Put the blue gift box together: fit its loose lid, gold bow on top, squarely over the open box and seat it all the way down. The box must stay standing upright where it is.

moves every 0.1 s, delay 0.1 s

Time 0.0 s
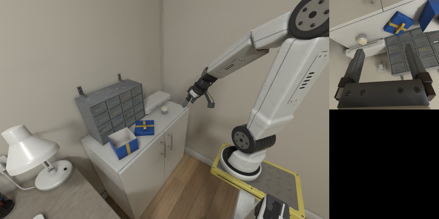C534 R531593400464590524429491430068

hold
R496503501499498499500
R491508502498496498500
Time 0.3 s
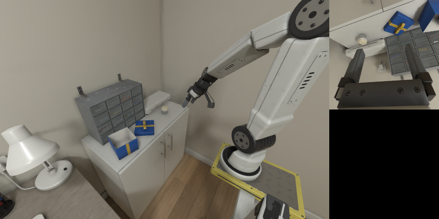C534 R530593400464590524429491430068

R482515504499489495500
R474521506500480491500
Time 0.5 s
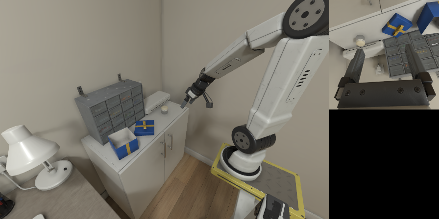C534 R528595401465591521432491427068

R472523507503474487500
R475521506505471486500
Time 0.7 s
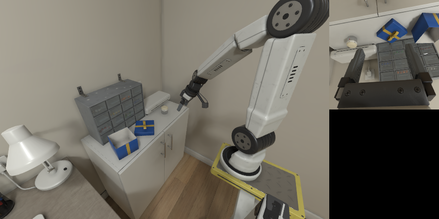C534 R521601402471594516449499414068

R477519506507470486500
R478518506508470487500
